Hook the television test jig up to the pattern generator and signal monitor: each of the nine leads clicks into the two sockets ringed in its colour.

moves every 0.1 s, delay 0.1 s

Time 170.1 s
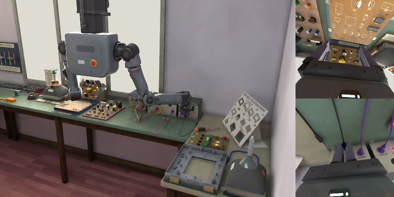C519 R581708751515592536408500539012e502647685 L343676814515592536408500539094e369652722

R505501513
R504501510
R504500510
R504499509501499500500
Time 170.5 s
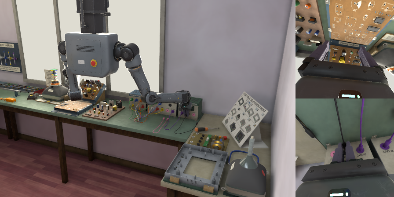C519 R583709759516592535409500540012e505646688 L343676814515592536408500539094e369652722

R504498506
R502499503
hold
hold
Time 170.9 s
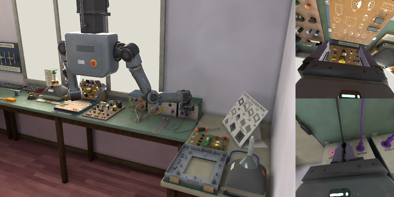C519 R584709761515592536408500540012e507645690 L343676814515592536408500539094e369652722

hold
R503498505
R505497509502501499500
R505496511
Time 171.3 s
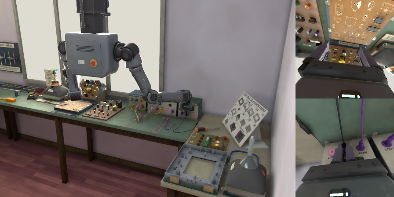C519 R584709762515592536408500540012e508644690 L343676814515592536408500539094e369652722

R506494512503500498500
R507493513
R508493514504500498500
R508492516
